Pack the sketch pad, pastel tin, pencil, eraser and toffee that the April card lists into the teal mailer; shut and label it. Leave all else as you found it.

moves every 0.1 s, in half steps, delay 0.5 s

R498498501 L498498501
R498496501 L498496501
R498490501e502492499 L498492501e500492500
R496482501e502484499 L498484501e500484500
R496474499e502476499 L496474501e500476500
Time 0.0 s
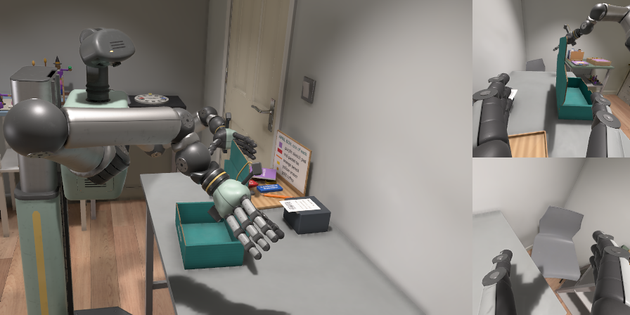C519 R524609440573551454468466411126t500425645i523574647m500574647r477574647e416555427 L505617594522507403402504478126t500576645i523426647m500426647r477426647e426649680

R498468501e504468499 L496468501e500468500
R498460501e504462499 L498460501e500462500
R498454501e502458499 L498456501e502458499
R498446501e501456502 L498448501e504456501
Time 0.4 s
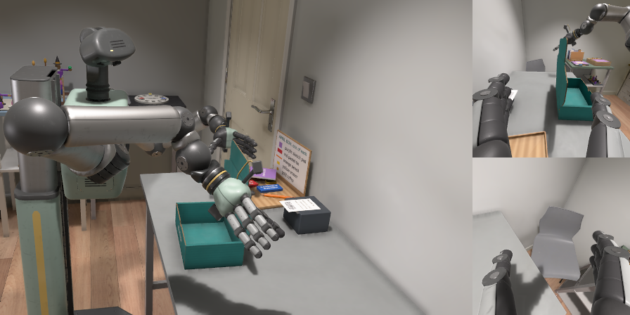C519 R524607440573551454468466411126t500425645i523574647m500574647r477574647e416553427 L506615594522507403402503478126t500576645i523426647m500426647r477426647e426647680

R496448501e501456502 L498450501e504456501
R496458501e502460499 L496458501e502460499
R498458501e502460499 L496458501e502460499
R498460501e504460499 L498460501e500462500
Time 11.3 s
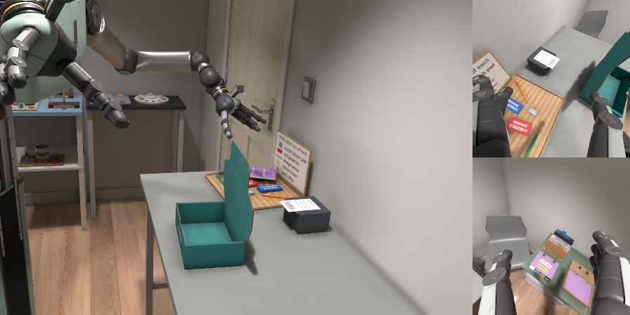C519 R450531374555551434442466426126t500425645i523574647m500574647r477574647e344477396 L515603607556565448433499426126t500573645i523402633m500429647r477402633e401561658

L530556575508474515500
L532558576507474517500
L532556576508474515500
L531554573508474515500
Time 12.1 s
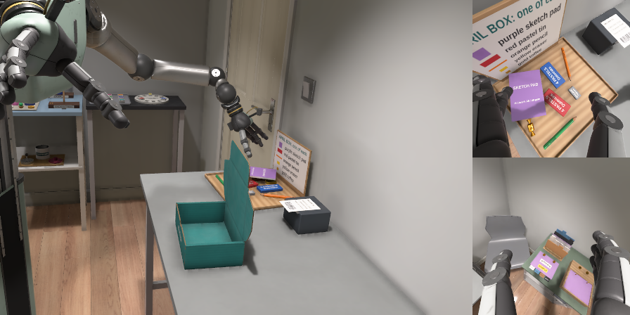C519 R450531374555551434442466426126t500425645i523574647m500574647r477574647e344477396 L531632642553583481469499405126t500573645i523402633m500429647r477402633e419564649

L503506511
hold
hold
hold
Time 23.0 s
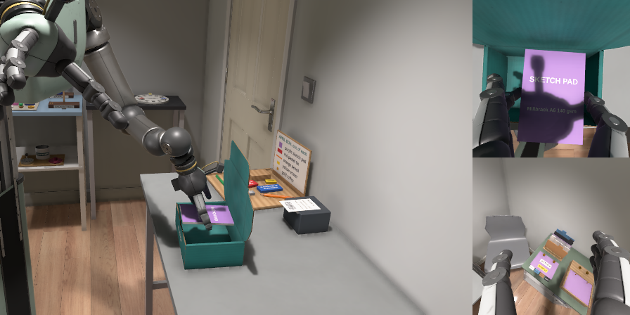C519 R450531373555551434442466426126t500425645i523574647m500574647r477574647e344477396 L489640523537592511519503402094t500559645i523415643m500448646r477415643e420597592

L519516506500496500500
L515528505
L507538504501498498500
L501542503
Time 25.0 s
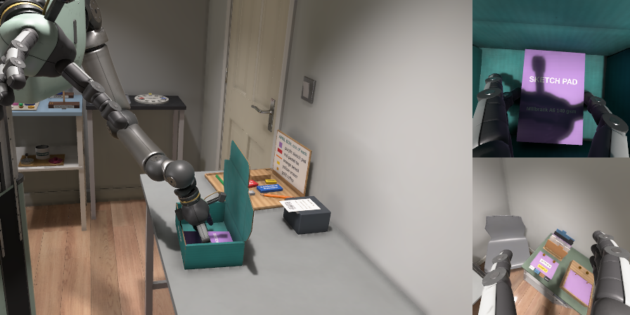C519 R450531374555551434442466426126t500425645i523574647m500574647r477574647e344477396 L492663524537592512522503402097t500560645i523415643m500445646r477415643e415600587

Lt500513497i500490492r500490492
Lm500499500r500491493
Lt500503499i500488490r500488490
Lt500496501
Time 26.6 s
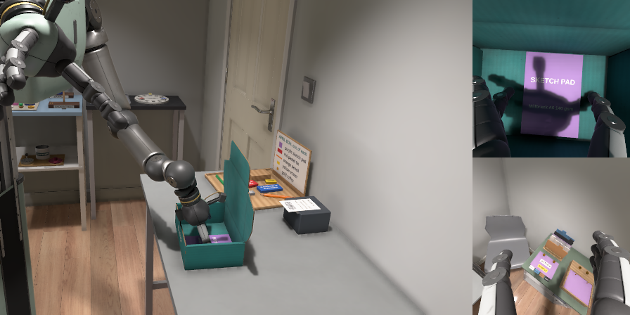C519 R450531373555551434442466426126t500425645i523574647m500574647r477574647e344477396 L492663524537592512522504402122t500571645i523399631m500431646r477400631e415600586

L499436504t500495500m500506500
L498418508t500492500m500509500
L493414523501498496500t500490500m500510500
L488424544503498490500t500491500m500511500r500497497
L481450572506498483500t500493500m500511500
L476476593506496477500t500494500m500512500
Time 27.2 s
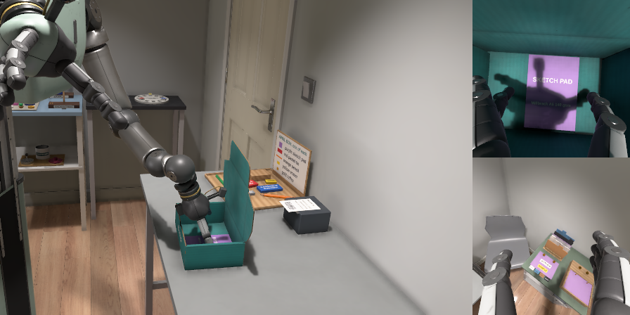C519 R450531373555551434442466426126t500425645i523574647m500574647r477574647e344477396 L492655524537592512522504402117t500568645i523400631m500433647r477400632e417599589

L475492603506496475500t500494500m500512500
L475496603506496475500t500493500m500512500
L478498600505496478500t500492499m500505500
L481502597506496481500t500491499m500505500
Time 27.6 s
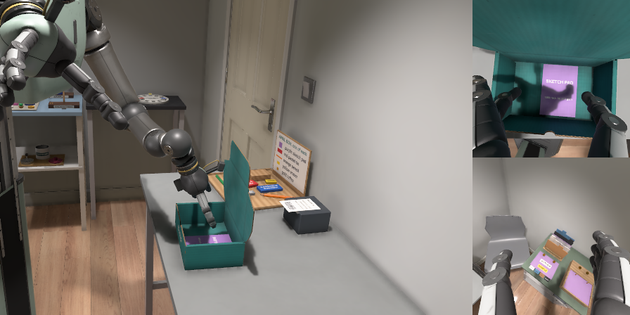C519 R450531373555551434442466426126t500425645i523574647m500574647r477574647e344477396 L490639533544589514523504403094t500558645i523400631m500446647r477401632e423594603

L482508587506498483500t500491500m500504500
L485510577504498487500t500491500
L484510575506498489500t500501500m500501500
L486512582506498489500t500498500i500499499m500508499r500497498
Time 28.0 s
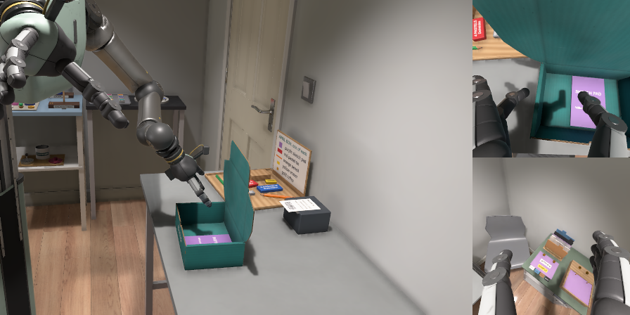C519 R450530374555551434442466426126t500425645i523574647m500574647r477574647e344477396 L486637552559579519526503404077t500553645i523400631m500458646r477401632e430581623

L493514592506496489500i500498498m500501500r500496497
L501514599506494489500t500495500e508482501
L512516597504492489500t500495500e468512534
L521516583502492492500t500495500e422528571
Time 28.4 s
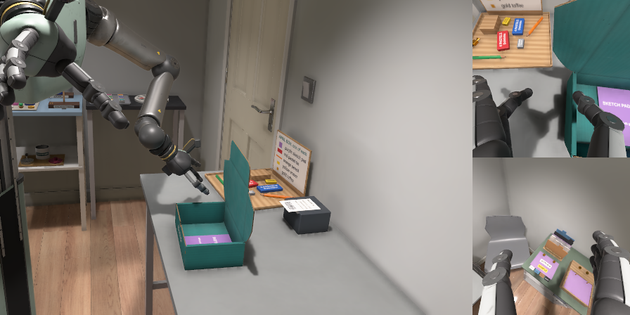C519 R450531374555551434442466426126t500425645i523574647m500574647r477574647e344477396 L483639572568569522528503404064t500544645i523400631m500462647r477401632e445556633

L529512571503490497500i500498498m500506500r500499499e407520583
L534508562501490498500t500499500i500497497m500499500
L538508552500492500500t500499500i500496496m500499500r500498498e424512553
L537508542499494502500i500496496e424524538
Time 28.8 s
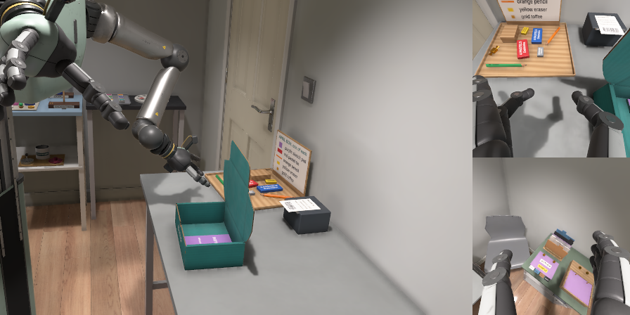C519 R450531373555551434442466426126t500425645i523574647m500574647r477574647e344476396 L484642592573563527532503405060t500542645i523400632m500464646r477399630e447551634

L536506539497494501500e429530525
L538502538497492501500e434532514
L539502534497492503500e444536503
L539502534497492503500e453538497
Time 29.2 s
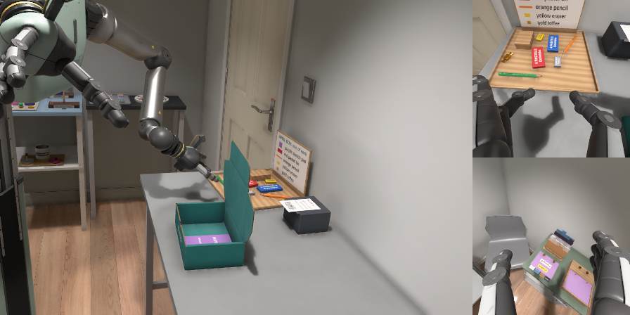C519 R450530374555551434442466426126t500425645i523574647m500574647r477574647e344477396 L492645606572561533539504408057t500539645i523401632m500465647r477399631e429555649

L542502533497492503500e463538490
L549504535496492505500e471542480
L563504544496490507500e478554465
L561504545496488507500e487556456
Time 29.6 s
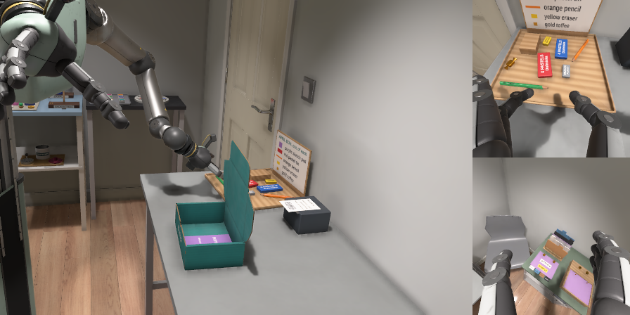C519 R450531374555551434442466426126t500425645i523574647m500574647r477574647e344477396 L499646614569563536544504410058t500539645i523401632m500463646r477399631e417560653

L544502533496490507500e496544461
L525500519e500528475
L510498508
hold
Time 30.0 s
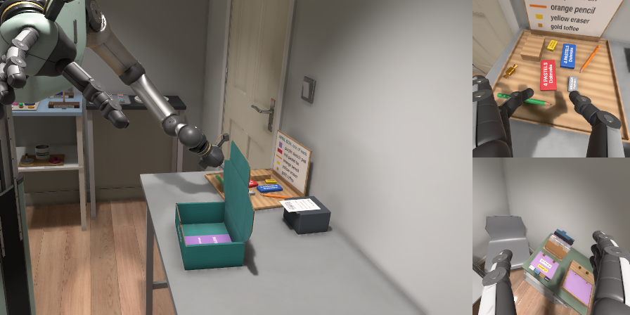C519 R450530374555551434442466426126t500425645i523574647m500574647r477574647e344477396 L509648623563567539549504413058t500539645i523401632m500463646r477399631e408569650

hold
hold
hold
hold
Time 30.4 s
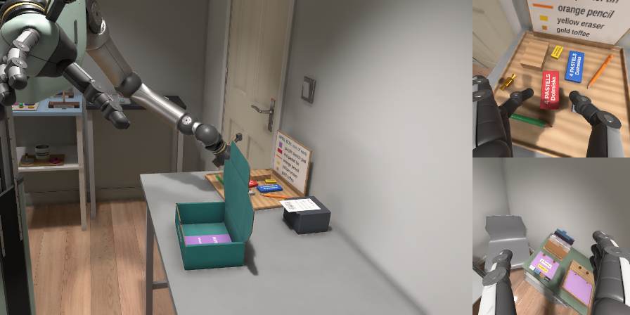C519 R450531374555551434442466426126t500425645i523574647m500574647r477574647e344477396 L518649629558571541554504416058t500539645i523401632m500463646r477399631e407579642

L501498498
hold
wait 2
L504512506500498500500e503512484
L513528513e504524470
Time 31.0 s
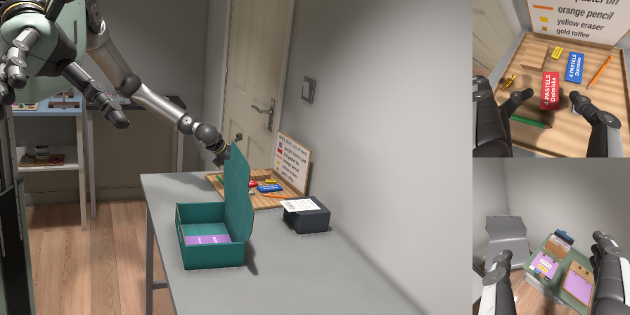C519 R450531374555551434442466426126t500425645i523574647m500574647r477574647e344477396 L518649629558570541554504416058t500539645i523401632m500463646r477399631e407579642

L518542516498496499500e505532460
L518546516e507534454
L513540513e505530460
L506530508e502524467
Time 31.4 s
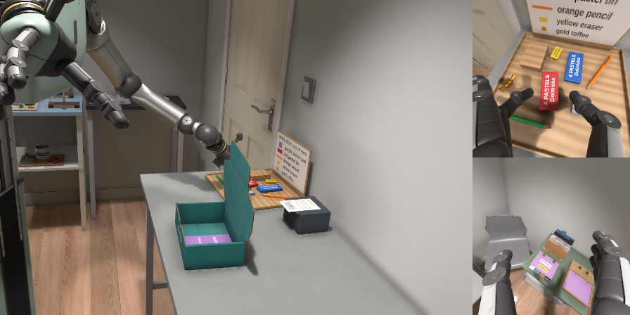C519 R450531374555551434442466426126t500425645i523574647m500574647r477574647e344477396 L518649629558570541554504416058t500539645i523401632m500463646r477399631e407579642

L501524504e503518472
L499522502e503512478
L499514502
hold
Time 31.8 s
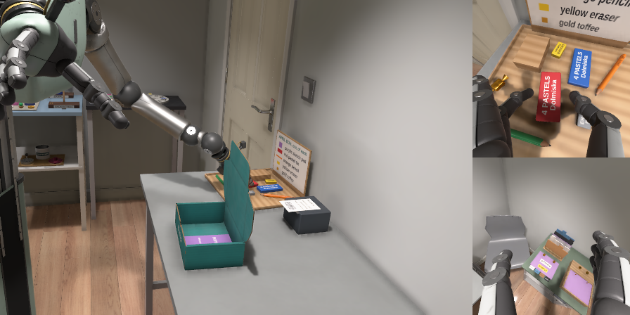C519 R450531374555551434442466426126t500425645i523574647m500574647r477574647e344477396 L522659632557571541556503417058t500539645i523401632m500463646r477399631e408585634

hold
hold
L495504503t500499500i500496497m500502500r500498498
L495500503t500495500m500505500e498506493
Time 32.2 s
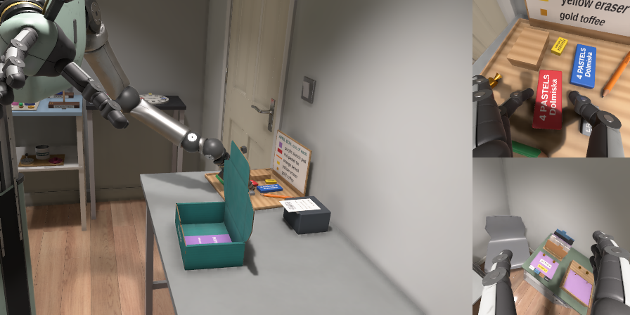C519 R449531373555551434442466426126t500425645i523574647m500574647r477574647e344477396 L523663633558570541556502417057t500538645i523401632m500463646r477399631e408589628

L497498501t500491500m500509500
Lt500488500m500511500
Lt500488500m500512500
Lt500489500m500507500
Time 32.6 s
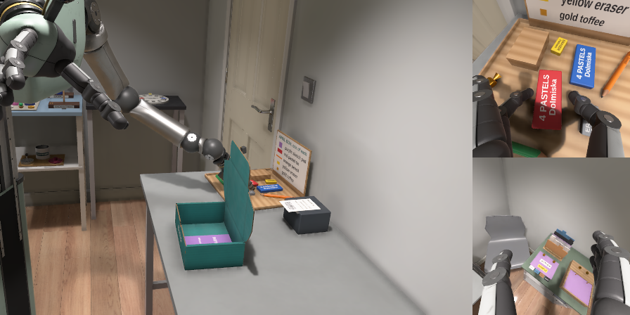C519 R450531373555551434442466426126t500425645i523574647m500574647r477574647e344477396 L523663633558570541556502417057t500538645i523401632m500463646r477399631e408590628

Lt500498499i500501501m500505498r500498498
L497500501t500495498i500504504m500511496r500501501
Lt500494498i500506505m500515495r500504503
L497498501t500492498i500507506m500515496r500507505
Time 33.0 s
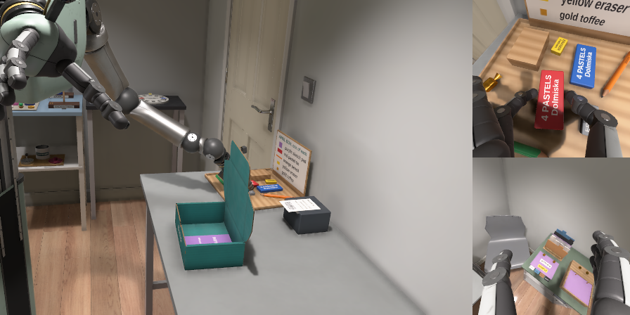C519 R450531374555551434442466426126t500425645i523574647m500574647r477574647e344477396 L523663633557571541556503417040t500530645i523397629m500472647r477400632e407590627

L498490499t500491498i500508506m500515496r500507505
L498478499t500492498i500506504m500512497r500507505
L497466501t500496499i500505503m500507499r500507504
L499458502t500497499i500504503m500505499r500507504
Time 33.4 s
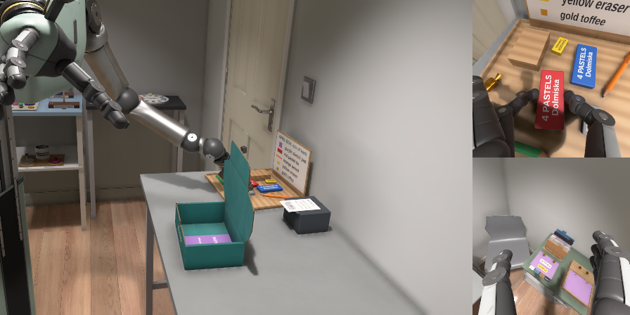C519 R450531374555551434442466426126t500425645i523574647m500574647r477574647e344477396 L523663633557571541556503417038t500530645i523400632m500473646r477402633e407590627

L499458502i500504502
L498464499i500503502r500504502
L498480499t500495499i500500499m500508498r500504502
Lt500494499i500503501m500510498r500505502
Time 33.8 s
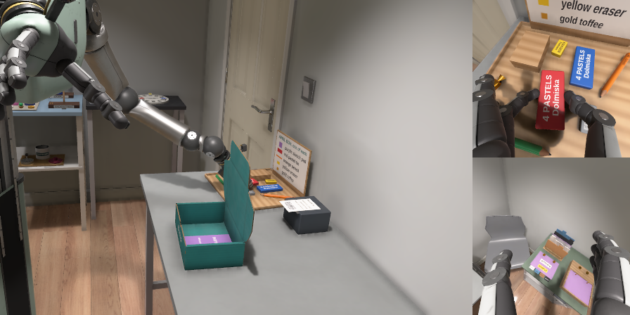C519 R450531374555551434442466426126t500425645i523574647m500574647r477574647e344477396 L523659633557571541556503417038t500530645i523410639m500474646r477410639e406590629

Lt500493498i500504502m500511497r500504502
Lt500491498i500507504m500512497r500504502
L496498499t500490498i500507503m500515496
L487496489500502500500r500502501
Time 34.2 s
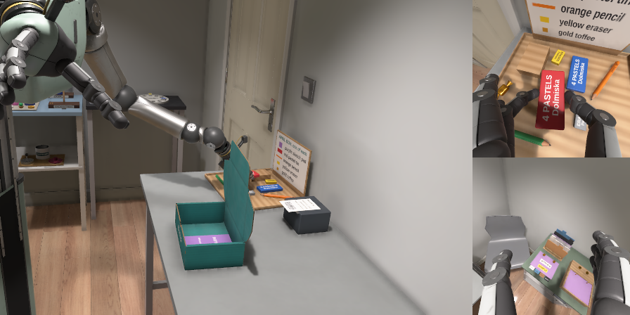C519 R450531374555551434442466426126t500425645i523574647m500574647r477574647e344477396 L523652633557571542556503417039t500530645i523413641m500473646r477416642e405589631

L473494474500506500500t500489497i500503501m500516495e482494515
L454490455501510498500r500501501
L439488442501514496500
L430486433501516496500t500492498i500501501m500511497r500501501
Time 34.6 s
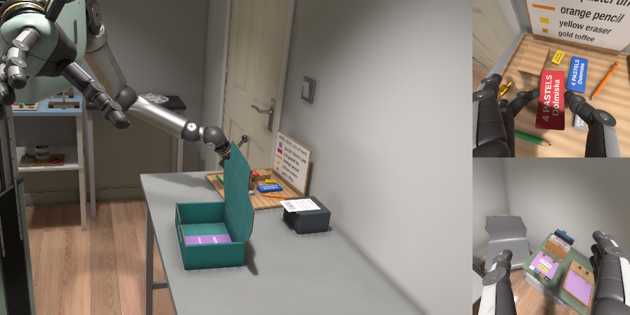C519 R450531374555551434442466426126t500425645i523574647m500574647r477574647e344477396 L523652633557571542556503417038t500530645i523419644m500474646r477421644e405589631

L428486430501516496500t500491498m500513496e474478534
L429486428501516498500t500490498m500515496r500501500
L429484428501516498500t500489497m500517495
L431484427501516498500
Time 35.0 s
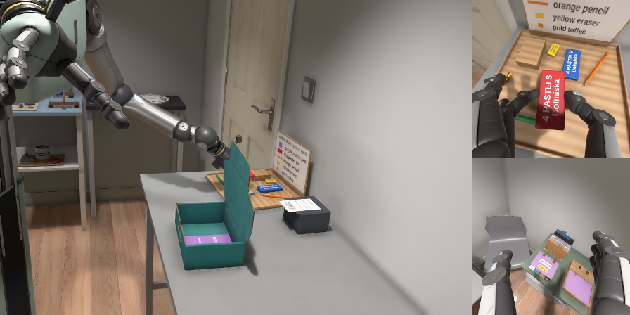C519 R450531374555551434442466426126t500425645i523574647m500574647r477574647e344477396 L516651625560570539551503414038t500530644i523422645m500474646r477421645e400588634

L433484423501516498500e508498502
L436482424503516499500e511508491
L438482425503516499500e506520477
L447482417501516498500e500530462
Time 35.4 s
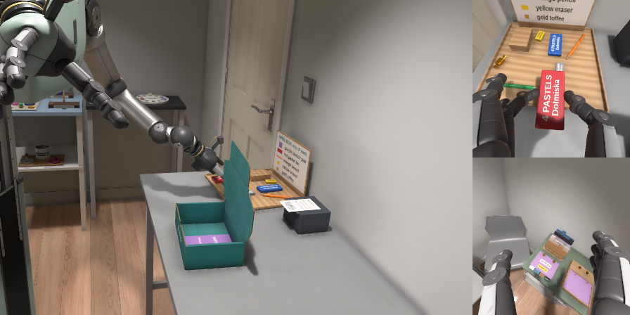C519 R450531374555551434442466426126t500425645i523574647m500574647r477574647e344477396 L499647607567568530539503408038t500529644i523423645m500474646r477423645e393583642

L457484412500516500500
L470484406499518502500e478548434
L482486401499518504500e459556419
L496488402499518504500e460552409
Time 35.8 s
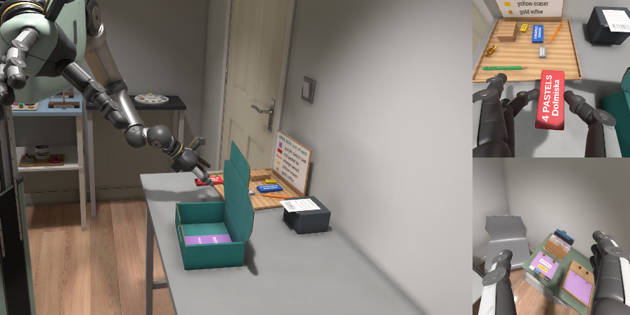C519 R450531374555551434442466426126t500425645i523574647m500574647r477574647e344477396 L485643589571567522526504404038t500529644i523423645m500474646r477423645e394584640

L507490403501520504500e487540418
L517492404501520504500t500491498m500514496e519526430
L526494403500520506500t500494499m500509498e536518436
L533496406499520508500t500496499i500497499m500507498r500497499e541514438
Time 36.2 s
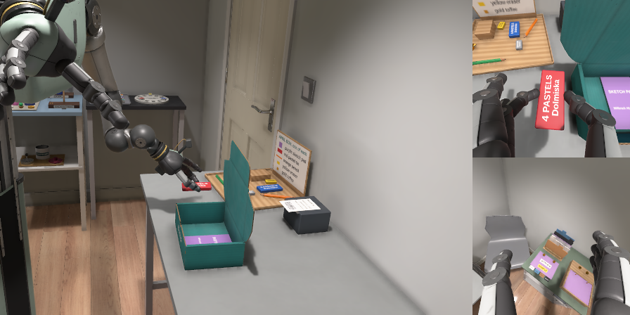C519 R450531374555551434442466426126t500425645i523574647m500574647r477574647e344477396 L478640568572568512513504401038t500529644i523423645m500474646r477423645e390595626

L536498411499518508500t500494499i500497498m500509498e542510442
L539498412499518508500t500493498i500498499m500511497r500498499e541508440
L541502414501518511500t500492498i500501500m500513496r500501500e531506437
L538516424501518509500t500490498m500515496e514506437
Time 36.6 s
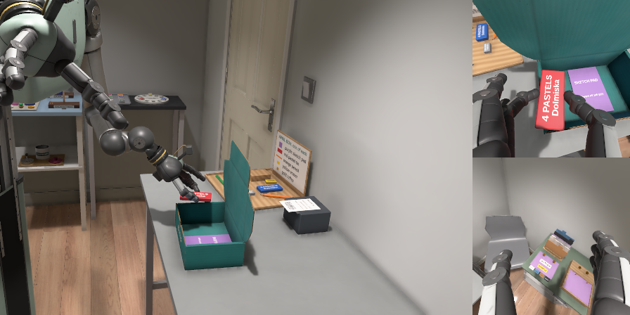C519 R450531373555551434442466426126t500425645i523574647m500574647r477574647e344476396 L482639546570571502498505400038t500529644i523423645m500474646r477423645e392601609

L531534439500514506500t500489498m500516496e495504444
L515558467499508504500m500517495e477506461
L503572490r500501500e470506477
L494566504t500489497i500501500
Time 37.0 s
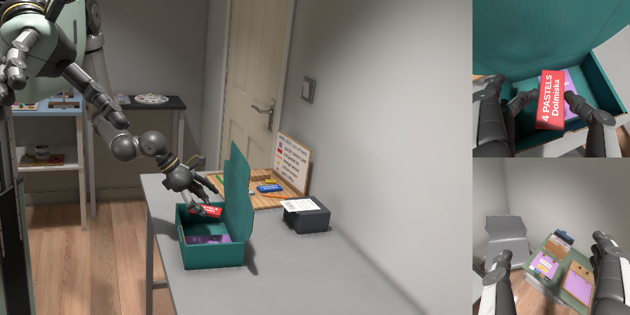C519 R450531374555551434442466426126t500425645i523574647m500574647r477574647e344477396 L491639526565576493484505401038t500530644i523420644m500473646r477421644e400603595

L494550506
L497536503
L499526504t500493498m500511497
L499514502t500498499m500504499
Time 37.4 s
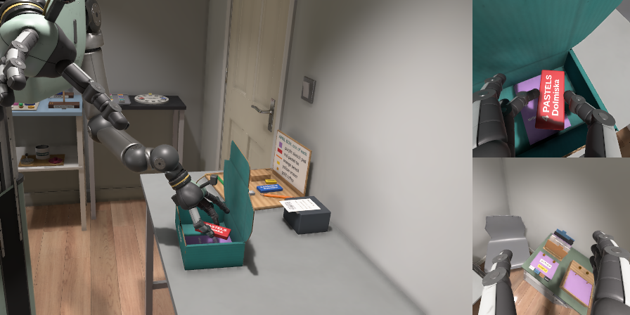C519 R450531373555551434442466426126t500425645i523574647m500574647r477574647e344476396 L495651517561578489477505403038t500529645i523421645m500474646r477422645e398604585

L499502502t500501500m500499500
hold
Lt500501500m500499500
Lt500501500
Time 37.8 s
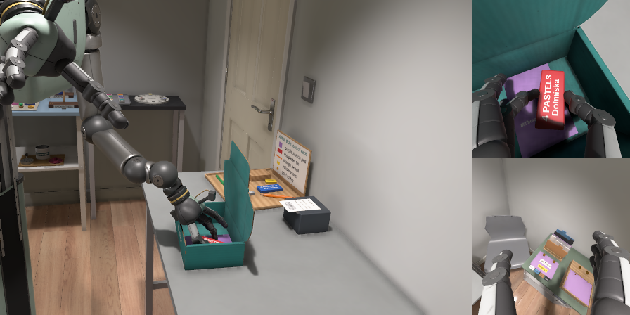C519 R450531374555551434442466426126t500425645i523574647m500574647r477574647e344476396 L495660517561578489477504403038t500529645i523423645m500474646r477423645e395605584

Lt500503500i500497499m500497500r500497499
Lt500507500i500490495m500493500r500491496
Lt500506500i500484491r500485492
Li500484490r500482489
